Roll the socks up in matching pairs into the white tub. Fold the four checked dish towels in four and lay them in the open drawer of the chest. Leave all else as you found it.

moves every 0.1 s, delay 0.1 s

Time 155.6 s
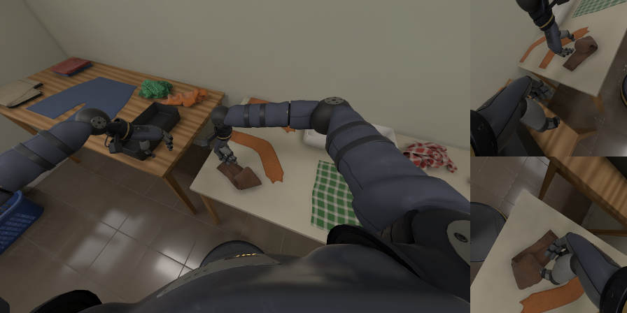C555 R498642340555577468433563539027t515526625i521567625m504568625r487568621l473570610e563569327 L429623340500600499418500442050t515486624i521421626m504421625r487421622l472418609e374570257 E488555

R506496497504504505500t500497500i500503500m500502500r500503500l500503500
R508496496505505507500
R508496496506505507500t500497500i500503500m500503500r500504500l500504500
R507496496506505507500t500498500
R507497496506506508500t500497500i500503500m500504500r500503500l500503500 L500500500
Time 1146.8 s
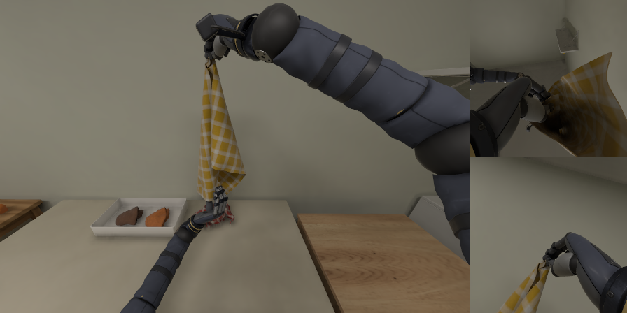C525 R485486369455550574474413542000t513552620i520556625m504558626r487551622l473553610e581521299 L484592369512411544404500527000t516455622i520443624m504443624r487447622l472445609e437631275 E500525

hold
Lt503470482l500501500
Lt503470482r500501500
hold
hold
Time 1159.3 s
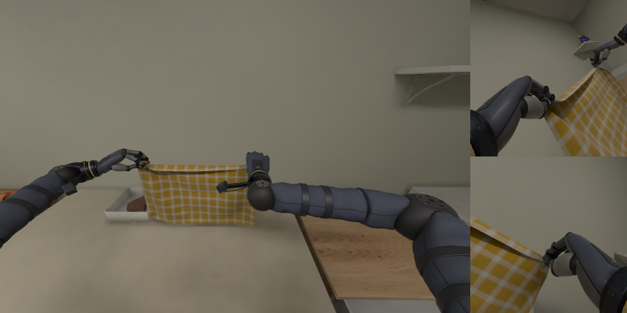C527 R517576378503564577503423564000t513552620i521556625m504558626r487551622l473553610e594562305 L415576380570556544453583470000t514442617i526453622m502439627r487450622l472448609e379574277 E501527

E530575
E524560
hold
hold
hold
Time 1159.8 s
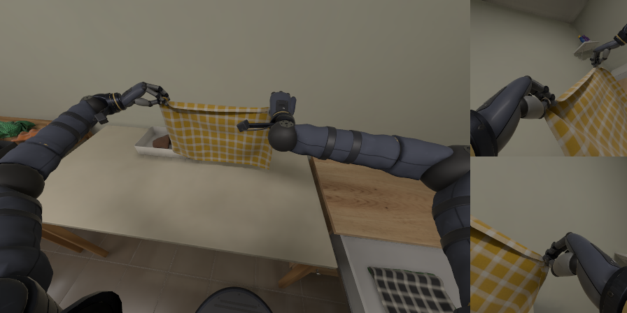C545 R535568378512564576511423563000t513552620i521556625m504558626r487551622l473553610e603555295 L434568392575556535449583476000t514442617i526453622m502439627r487450622l472448609e386567294 E508544

hold
hold
hold
hold
hold
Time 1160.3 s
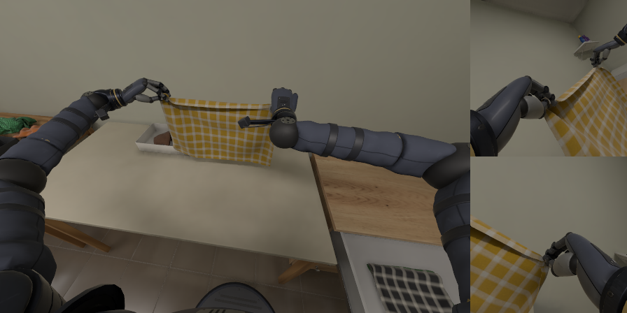C545 R536568377513564576511423563000t513552620i521556625m504558626r487551622l473553610e603555295 L435568392575556535449583476000t514442617i526453622m502439627r487450622l472448609e386567295 E508545

hold
hold
hold
hold
hold
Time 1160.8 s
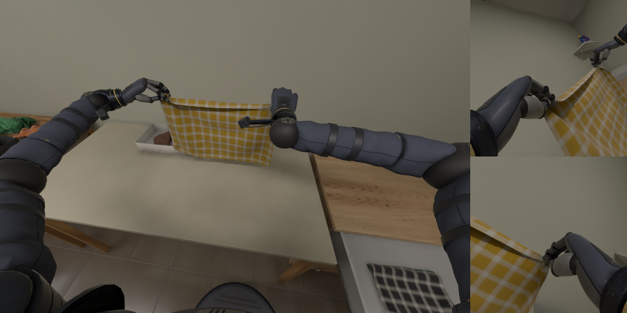C545 R536568377513564576511423563000t513552620i521556625m504558626r487551622l473553610e603555295 L435568392575556535449583476000t514442617i526453622m502439627r487450622l472448609e386567295 E508545

hold
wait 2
R501507501 L499508499
R501516502 L500517499
R500521503 L501520500
R500521503e498508501 L501520500500500501500
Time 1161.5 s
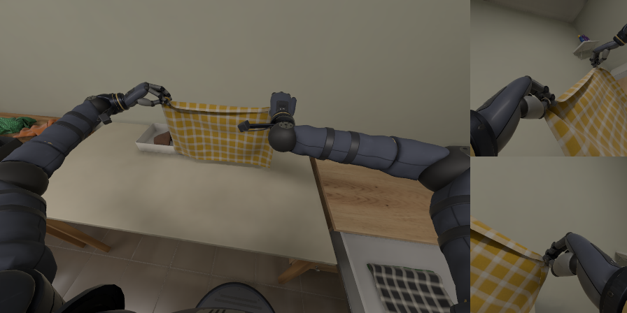C545 R536572378512564576511423563000t513552620i521556625m504558626r487551622l473553610e603557295 L435573392575556535449583476000t514442617i526453622m502439627r487450622l472448609e387568295 E508545

R501520502 L500520499
R501519500 L500520499
R500519500500501499500 L500519499500499500500
R500519500 L500520498500499501500
R499519497 L500519495499500502500
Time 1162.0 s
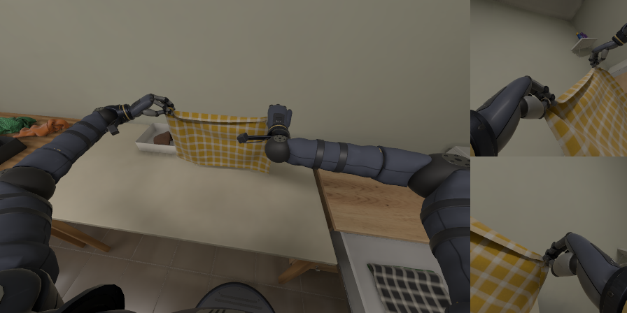C545 R536584379514564575511423563000t513552620i521556625m504558626r487551622l473553610e601563295 L435584392574557536448582476000t514442617i526453622m502439627r487450622l472448609e387573294 E508545

R499519493499500500500e500507499 L499518492499500502500
R498518485498500500500e502505498 L497517485499500502500
R497517479498500501500e503507497 L496517479499500503500
R496518476498500501500 L496517476499500503500
R496518476498500500500 L496517475499500503500
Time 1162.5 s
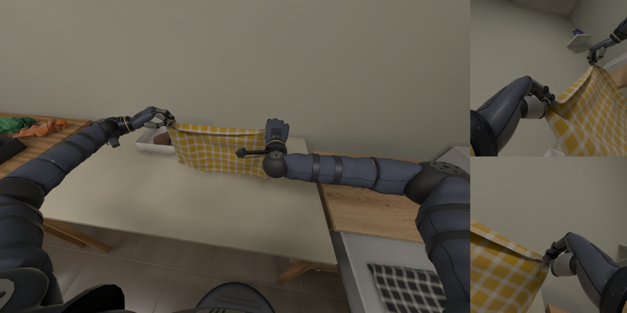C545 R534593372513566574511425565000t513552620i521556625m504558626r487551622l473553610e602567294 L434594385572561534445579474000t514442617i526453622m502439627r487450622l472448609e383575289 E508545

R496518476497500500500 L496518475498500503500
R496519475 L495518474498500503500
R496519473498501500500e499510498 L495518473498500503500
R496520472498501500500e499510498 L495519472498500504500
R495520472497500500500e497512498 L495520472498500504500
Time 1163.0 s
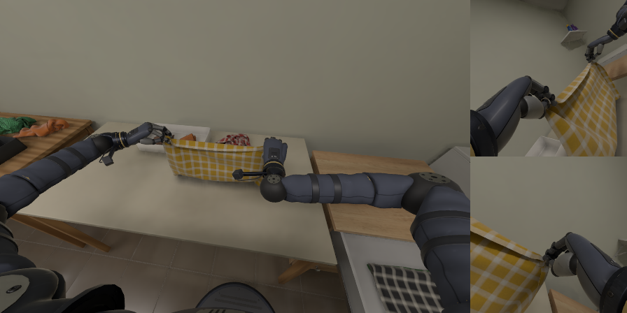C545 R532604358513569571512427568000t513552620i521556625m504558626r487551622l473553610e602574293 L432604371568566533441575472000t513442617i526453622m502439627r487450622l472448609e375574277 E508545

R495522473497500500500e498515497 L496522472499500504500
R496524474498500500500e497517496 L496523473499501503500
R496525474498500500500e496517496 L495524474498500503500
R496526474497501501500e495518496 L495525474498500504500
R496526474497501501500e494518496 L495526474498500504500
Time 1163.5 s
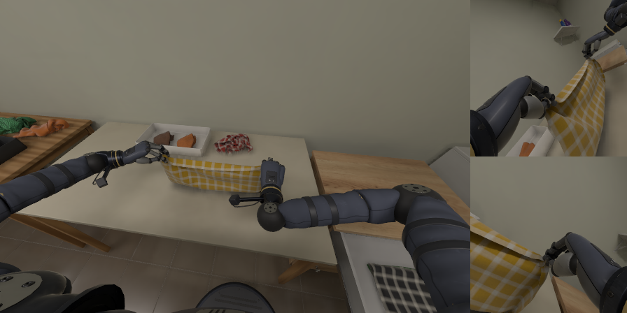C545 R530616343512572568512431571000t513552620i521556625m504558626r487551622l473553610e601582291 L429617356563571531436570469000t513442617i526453622m502439627r487450622l472448609e370570267 E508545

R496527474498500500500e494518495 L496526474498500504500
R496527475498500500500e494518494 L496527474498500504500t506483489
R496527476497500500500e493519494 L496526475498500504500
R496526476e495524489 L496526476498500503500
R496525476498500500500e498531480 L495525476498500503500
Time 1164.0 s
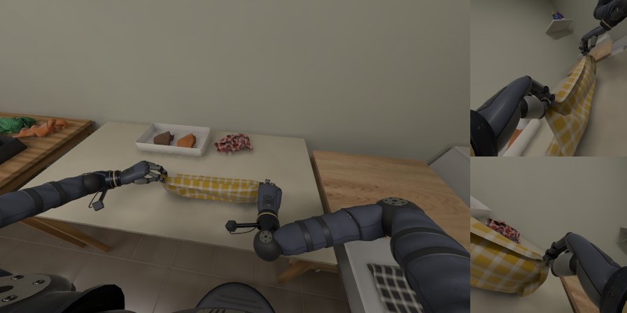C545 R527632328511575565512434574000t513552620i521556625m504558626r487551622l473553610e597594286 L427632341558577528431564467000t513442617i526453622m502439627r487450622l472448609e368567260 E508545

R496525476498501500500e499534474 L495524476499500504500
R497524477498501500500e500533471 L496523476499501504500
R497523478498500501500e500531469 L497523477498501503500
R497523479498500501500e501528468 L497522479498500503500
R497522480498500500500e499526468 L496521480498500503500
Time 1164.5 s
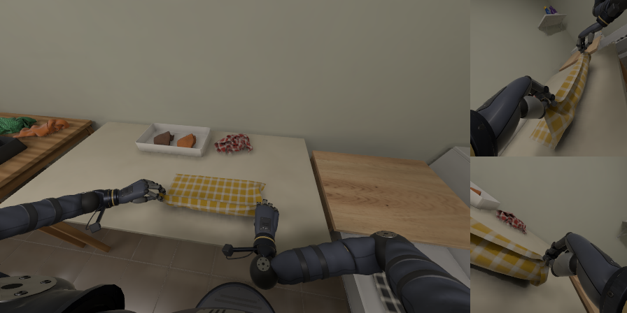C545 R525644317511578562513437576000t513552619i521556625m504558626r487551622l473553610e596609274 L425644329554580526427560466000t513442617i526453622m502439627r487450622l472448609e367566258 E508545

R497520480498500500500e499522470 L496519480499500503500
R497518480e498519472 L496518480499500503500
R497517481499500500500e498516474 L497516481499500503500
R498516482498500500500e498513475 L497515481499500502500
R498514482 L497514482499500502500
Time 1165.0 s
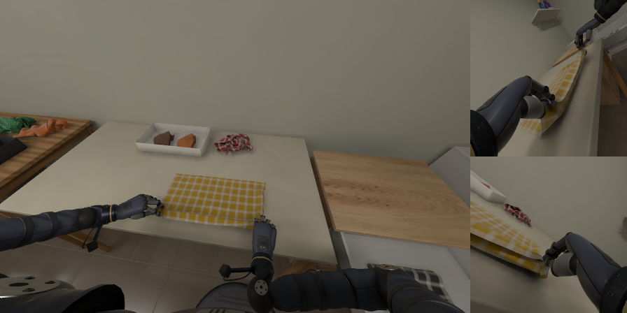C545 R523655306511579560513439578000t513552619i521556625m504558626r487551622l473553610e595620258 L423654319550583524424555465000t513442617i526453622m502439627r487450622l472448609e367566256 E508545

R498513482499500500500 L497513482499500502500
R497511483499500500500e497509484 L497511482499500502500
R497510483e497510479 L496510483499500502500
R498510483499500500500e497507481 L496509483
R498509483499500500500e498504488 L497509484499500501500
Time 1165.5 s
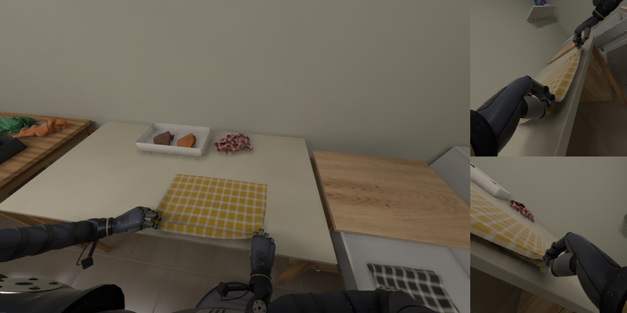C545 R522662295510581558513441580000t513552619i521556625m504558626r487551622l473553610e594626246 L421661308547585522423552464000t513442617i526453622m502439627r487450622l472448609e366566255 E508545

R498509484499500500500e497504490 L497509484499500502500
R498508485e498505486 L497507485
R499505491499501500500e499503489 L497504491
Re500501495 L499501496
L500500500
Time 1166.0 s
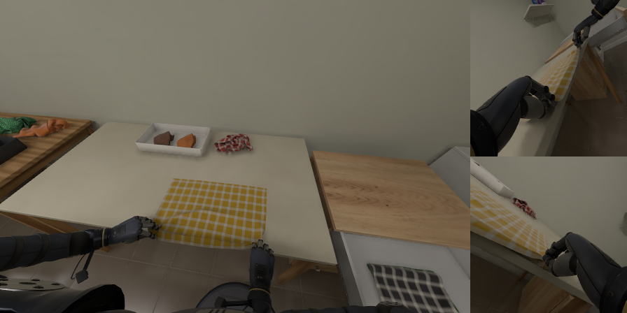C545 R521665290510582557514442580000t513552619i521556625m504558626r487551622l473553610e592628242 L420665302546586522422551464000t513442617i526453622m502438627r487450622l472448609e366566254 E508545

hold
E500501
E500514
E500536
E500552
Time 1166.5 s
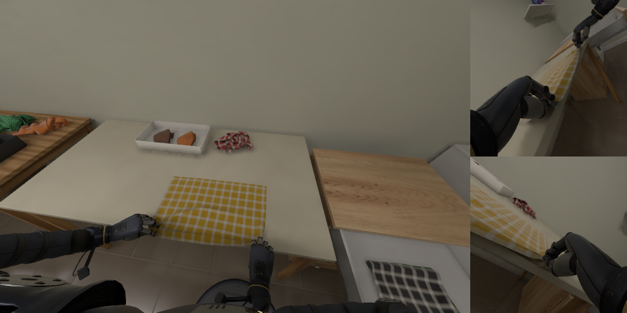C548 R521664290510582557514442580000t513552619i521556625m504558626r487551622l473553610e592627242 L420664303546586522422551463000t513442617i526453622m502438627r487450622l472448609e366564255 E508548

E500550
hold
hold
hold
hold
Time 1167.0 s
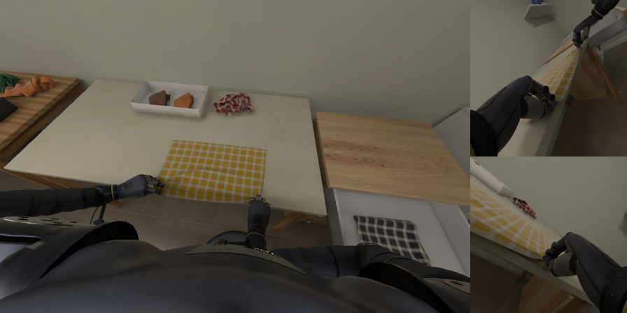C558 R521660292510582557514442580000t513552619i521556625m504558626r487551622l473553610e592623244 L420660305546586522422551464000t513442617i526453622m502438627r487450622l472448609e366561257 E508558

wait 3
Rt506521487i499481491m501488494r500501500l500501500 Lt506486491i494508496m502515493r500499500l500499500
Rt504505497i500491496m501496497r500507501l499506500 Lt504502500i495500499m502507495r500492500l499493501
Rt502483504i500505499m500505499r500510500l499509500 Lt502524507i496486503m502497498r500489500l500486500
Rt501474505i499511500m500509499r500515500l500513500 Lt504533508i499481503m502494498r500486500l500484500
Rt502471505i498511500m500509499l500511500 Lt506536508i499478503m501494498
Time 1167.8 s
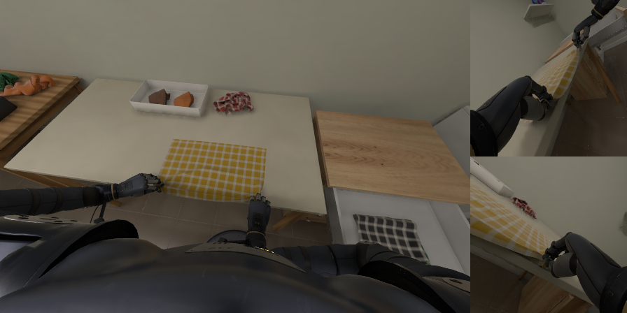C558 R521660292511582557514442580000t514546620i522559625m504561625r487558622l472560610e592623244 L420660305546586522422550463000t510449618i521447623m504436626r487441622l472438610e366561257 E508558

Ri499509500m500506500 Lt505526504i499484501r500492500l501494500
Rt500495500i500503500m500501500 Lt501507501i500496500m500499500
Rt499501500r500501500l500501500 Lt499498500i500501500
hold
Ri500499500 Li500502500
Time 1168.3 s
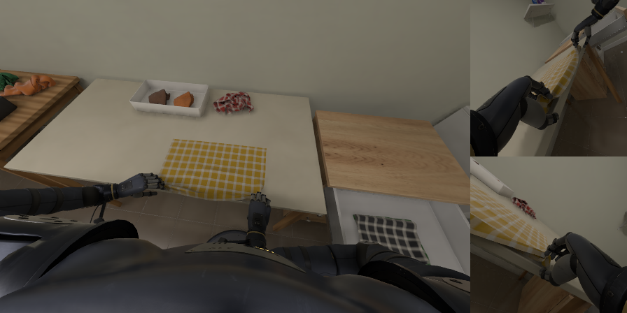C558 R521660292511582557514442580028t515525624i521568625m504568625r487568622l472569610e592623244 L420660305546586522422550463031t516477625i521430625m504431625r487431622l473430610e366561257 E508558

Rt500501500
hold
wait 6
R501499493 L494499497
R501498486e503502486 L487498494
R501497483e503503479 L485497492
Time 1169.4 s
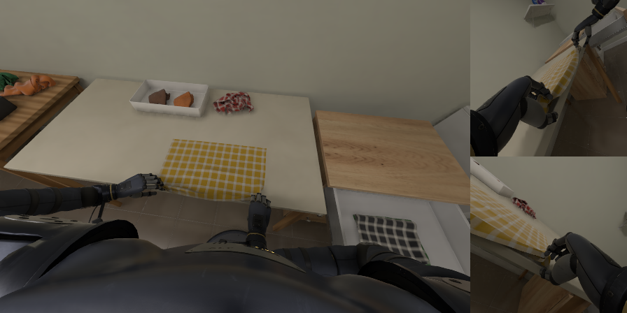C558 R521660290511582557514442581027t515526624i521567625m504568625r487568622l472569610e592623243 L419660304546586522422550463029t515475624i521432625m504432625r487431622l473430610e366560257 E508558

R502496485e503502483 L486496493
R502494489e504500488 L487494495
R502491493e504500488 L488491498
R501484495e504500487 L490484500
R501478496500499500500e504499491 L491479501
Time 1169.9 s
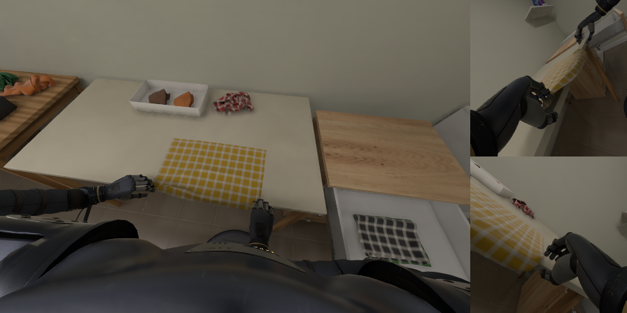C558 R522656284511582557514442581027t515526624i521567625m504568625r487568622l472569610e594624235 L411656302546586522422550463029t515475624i521432625m504432625r487431622l473430610e366556256 E508558

R502477497500498500500e506497497 L492477501500500501500
R503480499499497500500t500499500i500501500m500501500r500501500l500502500e509495501 L496479501499501501500i500499500m500499500r500499500l500499500
R504485501497493500500e516491505 L499482504499503503500
R506489502496488500500t500498500i500502500m500502500r500502500e524486508 L501486508499505504500t500501500r500498500l500498500
R507491502495486499500e529482509 L503488513498506504500i500499500m500499500r500499500
